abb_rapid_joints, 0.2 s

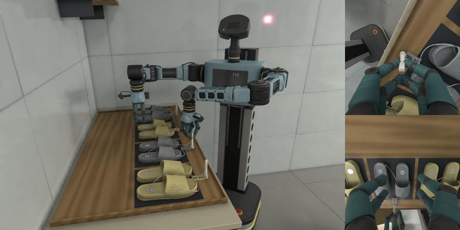R joints 92 52 -78 82 -91 103 -9, 534 -310 185, 0 0 -100, -78 -63 0, 62, tips 19 -39 131, 19 39 131, -19 39 131, -19 -39 131. L joints 89 -2 -93 81 -90 86 62, 408 -101 78, -2 0 -100, 93 -36 -2, 3, tips 19 9 130, 19 -10 130, -19 -5 131, -19 4 132. Torso joints 638. Base. Camera 1342 364 599, -80 -48 -37, -51 86 -3
T_ROB_R: MoveAbsJ [92.1,51.6,-78.4,82.0,-90.7,103.4,-8.7], vmax, fine, tool0;
T_ROB_R: g_MoveTo 61.7;
T_ROB_R: Set_thumb [18.8,-39.3,130.5];
T_ROB_R: Set_index [18.6,38.6,130.8];
T_ROB_R: Set_middle [-18.6,39.3,131.2];
T_ROB_R: Set_ring [-18.6,-39.4,131.1];
T_ROB_L: MoveAbsJ [88.9,-1.9,-93.3,80.9,-89.5,86.4,61.6], vmax, fine, tool0;
T_ROB_L: g_MoveTo 3.1;
T_ROB_L: Set_thumb [18.5,9.1,129.6];
T_ROB_L: Set_index [18.6,-10.3,130.4];
T_ROB_L: Set_middle [-18.6,-4.9,131.4];
T_ROB_L: Set_ring [-18.6,4.5,131.8];
Set_torso [637.6];
Set_base [0.0,0.0,0.0];

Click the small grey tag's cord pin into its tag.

T_ROB_R: MoveAbsJ [92.1,51.7,-78.4,82.2,-90.7,103.4,-8.7], vmax, fine, tool0;
T_ROB_R: g_MoveTo 62.1;
T_ROB_R: Set_thumb [18.8,-39.0,130.5];
T_ROB_R: Set_index [18.6,38.8,130.8];
T_ROB_R: Set_middle [-18.6,39.0,131.2];
T_ROB_R: Set_ring [-18.6,-39.1,131.1];
T_ROB_L: MoveAbsJ [89.6,-1.8,-92.7,81.1,-88.9,87.1,61.6], vmax, fine, tool0;
T_ROB_L: g_MoveTo 0.0;
T_ROB_L: Set_thumb [18.5,-12.5,117.5];
T_ROB_L: Set_index [18.6,24.0,107.6];
T_ROB_L: Set_middle [-18.6,30.2,104.0];
T_ROB_L: Set_ring [-18.6,-30.9,104.2];
